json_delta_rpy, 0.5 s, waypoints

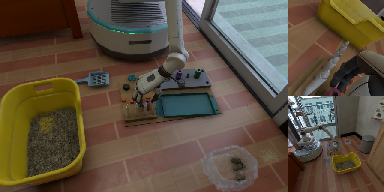R 675 -4 62, -1 0 -100, 15 -99 0, 44, tips 21 33 176, 33 99 178, 9 99 178, -14 57 94, -30 55 85. Base. Camera 1289 -137 895, -61 11 -78, 14 99 4

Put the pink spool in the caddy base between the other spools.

{"arm": {"position": {"x": 0.0, "y": -0.1, "z": 0.5}, "rotation": {"roll": 0.0, "pitch": -0.1, "yaw": 0.0}, "grip": 0.27, "thumb": {"thumb_x": 1.0, "thumb_y": 6.0, "thumb_z": 0.0}, "index": {"index_x": 0.0, "index_y": -3.9, "index_z": -0.5}, "middle": {"middle_x": 0.0, "middle_y": -3.9, "middle_z": -0.5}, "ring": {"ring_x": 0.0, "ring_y": 0.0, "ring_z": -1.0}, "little": {"little_x": 0.6, "little_y": 0.0, "little_z": -0.9}}, "base": {"forward": 0.1, "left": 0.0, "turn_left": 0.0}}
